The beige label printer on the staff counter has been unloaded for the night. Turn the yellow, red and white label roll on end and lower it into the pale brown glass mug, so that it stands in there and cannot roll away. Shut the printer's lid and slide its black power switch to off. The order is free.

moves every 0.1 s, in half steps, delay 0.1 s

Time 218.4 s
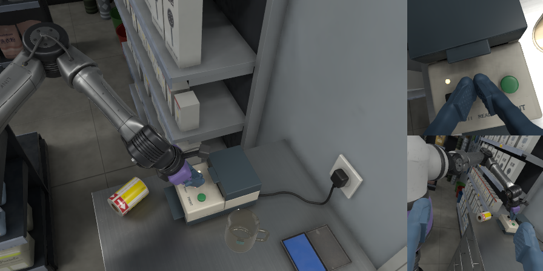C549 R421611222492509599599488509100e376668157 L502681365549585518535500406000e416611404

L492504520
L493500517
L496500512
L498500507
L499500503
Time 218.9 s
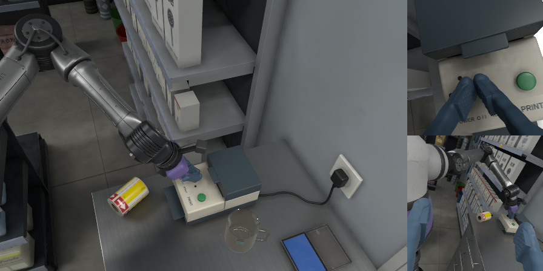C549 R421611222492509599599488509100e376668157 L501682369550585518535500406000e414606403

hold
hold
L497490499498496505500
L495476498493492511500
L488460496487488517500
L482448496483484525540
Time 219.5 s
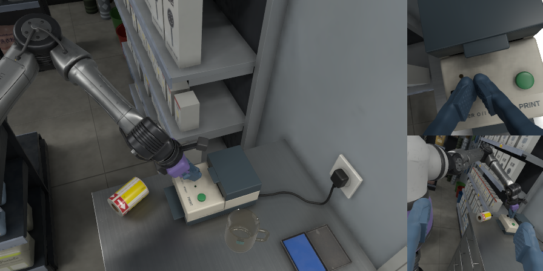C549 R421611222492509599599488509100e376668157 L500679369546587518538499407000e413606403

L472446497482482527500
L462454500480482528540
L452466508480484528540
L444478515480482528540
L440494516482482527540
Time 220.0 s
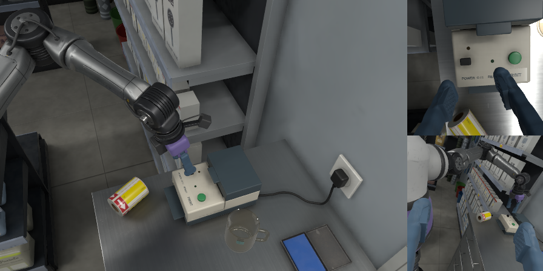C549 R421611222492509599599488509100e376668157 L490666369518598505555494416068e408601404

L441510518482482527521
L441522518481482530500
L444528515481482530500
L448536509482482527500
L453540506483484525500
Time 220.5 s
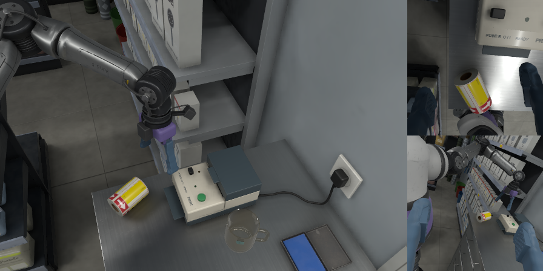C549 R421611222492509599599488509100e376668157 L473670373492599487570496429100e403598404

L467532503486488522500
L479522501491492516500
L489512499496496508500
L497504499499498503500
hold
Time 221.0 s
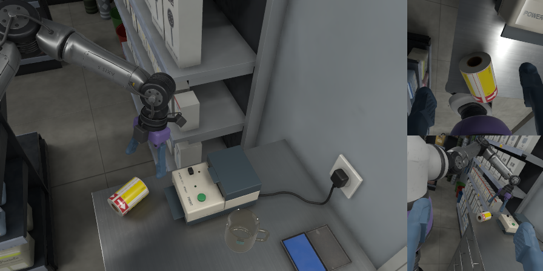C549 R421611222492509599599488509100e376668157 L467677374480595477576500435100e404599405

hold
L497516497500500500493
L493534492499500498486
L489554487
L487566486500500500488
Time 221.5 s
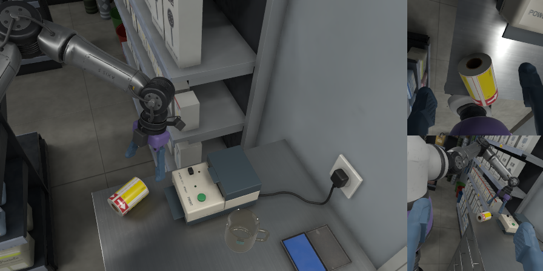C549 R421611222492509599599488509100e376668157 L466682373480595476576499435086e405600405

L487564486
L489554487
L493538492
L496522495
hold
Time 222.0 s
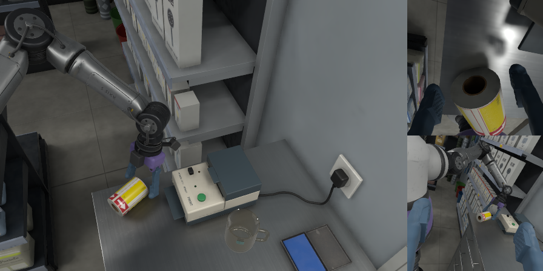C549 R421611222492509599599488509100e376668157 L463696369480595476576500435080e408604405

hold
L500500500
L500500500500500500460
L500500500500500500460
L500500500500500500460
hold
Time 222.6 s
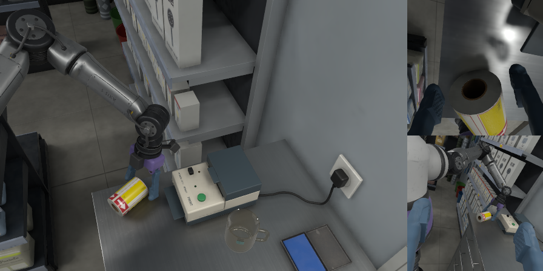C549 R421611222492509599599488509100e376668157 L463697369480595476576500435074e408604405

L500500500500500500460
L500500500500500500490
L500498500503500497490
L500492500508500493490
L500484500516500486500
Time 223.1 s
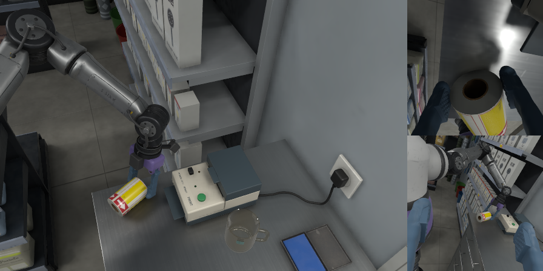C549 R421611222492509599599488509100e376668157 L463697369481595477576500435059e408604405

L500476500523500481500
L500472500526500478500e477464493
L499472498528500476500
L499472498528500476500
L497474499528500476500
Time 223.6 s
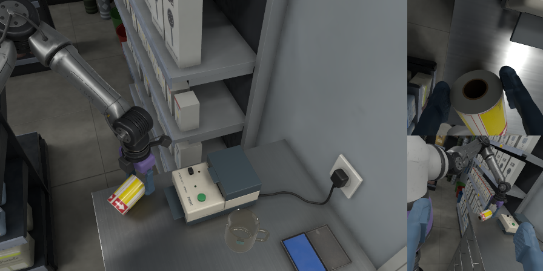C549 R421612222492509599599488509100e376668157 L463691369499600499576500435059e403594403

L497476497528500476500
L497478497528500478500
L497480497528500478500
L497482497528500476500
L498476494526500476500
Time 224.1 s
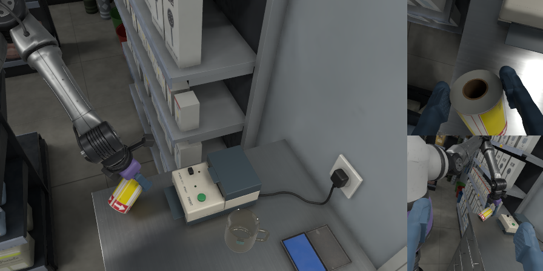C549 R421611222492509599599488509100e376668157 L462685368522594526576500435059e402587399

L504466492523500480500
L515448488517500488500
L532426483509500495500
L547416477506502494500
L562418472509506489500
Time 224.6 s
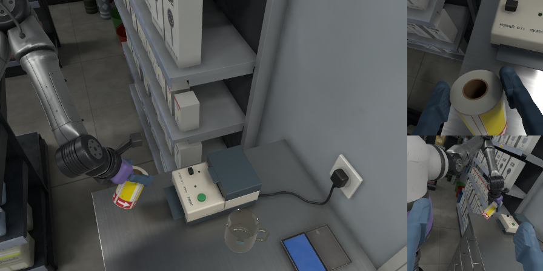C549 R421611222492509599599488509100e376668157 L467669365537583543576500435058e405587398

L575428466511512483500
L584438460516516480500e559508480
L589448459519516476500e566490464
L592458455517516475500e564478452
L583468459514516478500
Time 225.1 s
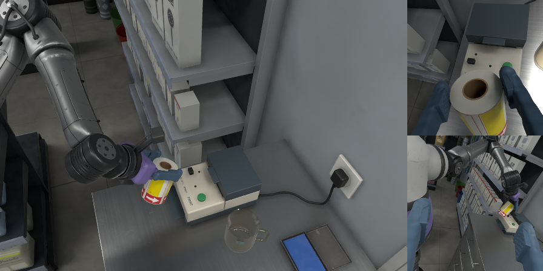C549 R421611222492510599599488509100e376668157 L486653356553570548569498427058e418588394

L562478470511514483500
L538488481507510489500
hold
L502498499
hold
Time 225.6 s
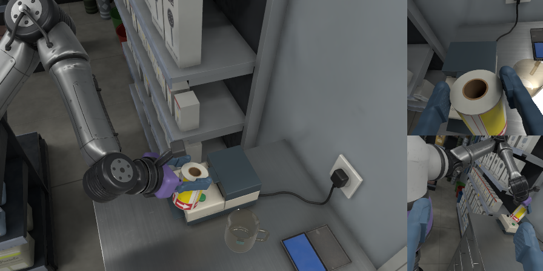C549 R421612222492509599599488509100e376668157 L501648349566558548561497421059e427583385

hold
L516498490503502497500
L534494482507506491500
L558492472512510485500
L576494463515512482500
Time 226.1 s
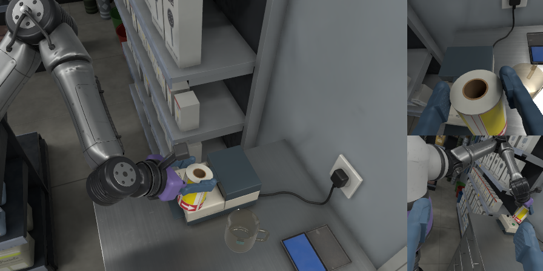C549 R421611222492510599599488509100e376668157 L504647347569554548559497419058e429582382

L586498460516514480500
L585504458514516480500
L570514465513514483500
L552524473510510486500
L529534486505506490500e531538487
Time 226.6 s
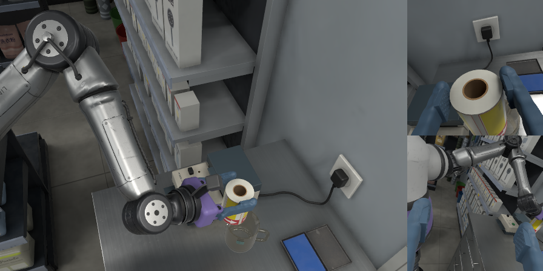C549 R421612222492510599599488509100e376668157 L527649336583533546548500412059e446584363

L511542496e523540500
L503548501
L500550500
L499556498
L500560500
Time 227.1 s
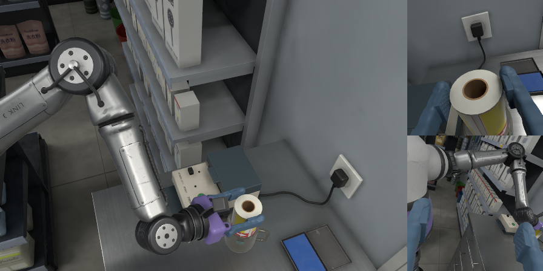C549 R421611221492509599599488509100e376668157 L530662335584530544547499412059e452593360

L499556503
L498546501
L499530498
L499516498
hold
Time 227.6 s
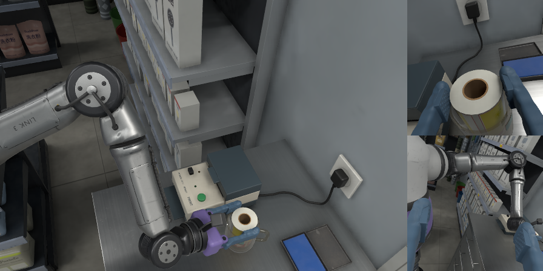C549 R421611222492510599599488509100e376668157 L530674335584530544547499412059e456599357

hold
hold
L500500500500500500521
hold
hold
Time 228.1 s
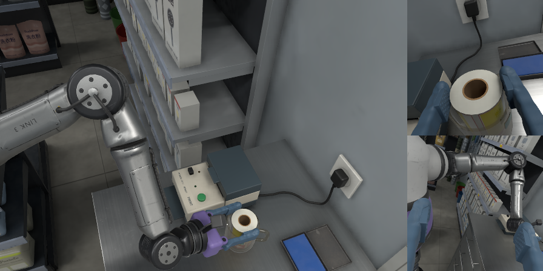C549 R421611222492509599599488509100e376669157 L530675335584530544547499412071e456599357

hold
hold
hold
L498494501500500500512
L497480499
L485460494500500500505
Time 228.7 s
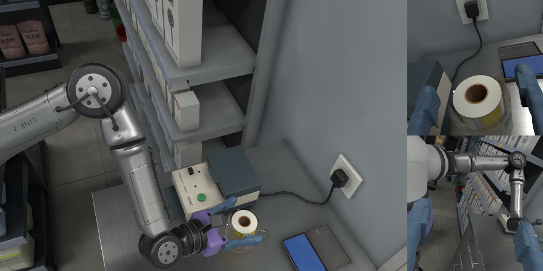C549 R421612222492509599599488509100e376669157 L530674335584530544547499412092e456599357

L467442484
L451436475500500500504
L438438468
L441448470
L456462477
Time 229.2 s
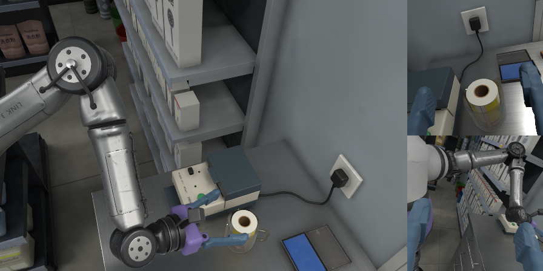C549 R421611222492509599599488509100e376669157 L518658329585530544546499411100e450590361

L476478487
L492492494
hold
L500500500
hold
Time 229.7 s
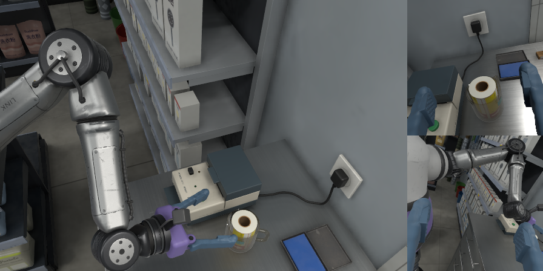C549 R421611222492509599599488509100e376669157 L513654326585530544546499411100e449587361

hold
hold
hold
hold
hold
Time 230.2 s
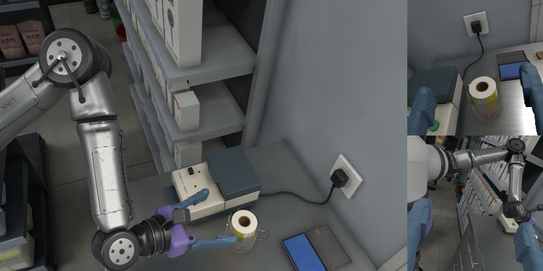C549 R421611222492509599599488509100e376669157 L513654326585530544547499411100e448587361

hold
hold
hold
hold
hold
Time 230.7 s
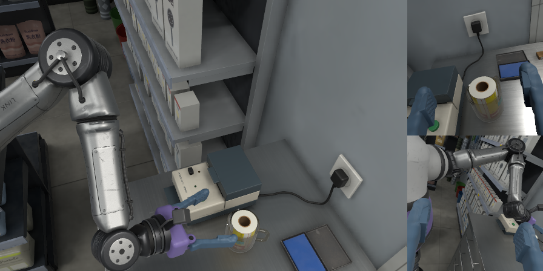C549 R421611222492509599599488509100e376669157 L513654326585530544547499412100e448587361

done
